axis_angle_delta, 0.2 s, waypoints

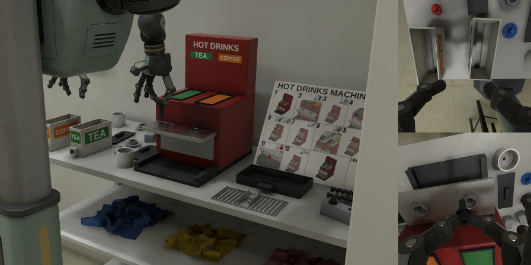R 445 58 230, 16 0 -99, 1 100 1, 8, tips 0 -15 144, 23 79 145, 0 11 146, -23 79 145. L 411 406 210, 0 0 -100, -1 -100 0, 49, tips 0 34 145, 23 -103 129, 0 -32 146, -23 -103 129. Base. Camera -630 -861 576, 77 56 -30, 59 -81 2

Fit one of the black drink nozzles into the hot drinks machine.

right position: 1.9 0.8 -1.4; rotation: -0.01 -0.12 0.99 4.4; gripper: 0.0; thumb: 0.0 1.2 -0.5; index: 0.0 0.0 0.0; middle: 0.0 -2.0 -0.9; ring: 0.0 0.0 0.0
left position: 0.0 0.0 0.0; gripper: 5.0; thumb: 0.0 0.0 0.0; index: 0.0 0.0 0.0; middle: 0.0 -0.1 0.0; ring: 0.0 0.0 0.0
base: 0.0 0.0 0.0
